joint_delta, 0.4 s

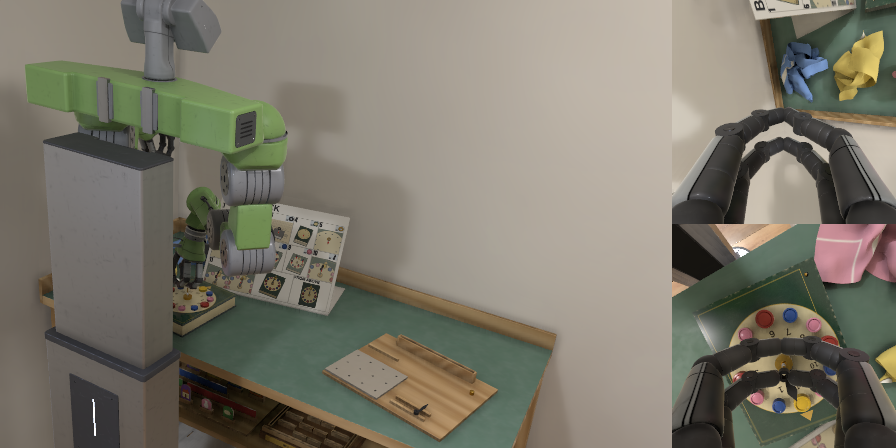R joints -49 1 70 16 51 -111 21, 336 192 885, -24 11 -96, 44 90 0, 0, tips 18 -7 129, 18 3 129, -18 11 130, -18 -12 130. L joints 35 -10 95 48 67 -134 14, 530 426 1189, 52 1 -85, -84 17 -51, 0, tips 19 4 146, 18 -5 145, -18 -5 146, -18 4 146. Torso joints 781. Base. Camera -1028 -926 1816, 84 40 -37, 46 -88 9

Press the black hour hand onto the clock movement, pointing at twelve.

R501507481501492517493500t500510493i500485489m500483489r500516490 Lt500470480i500539471m500539470r500461470 B500500500
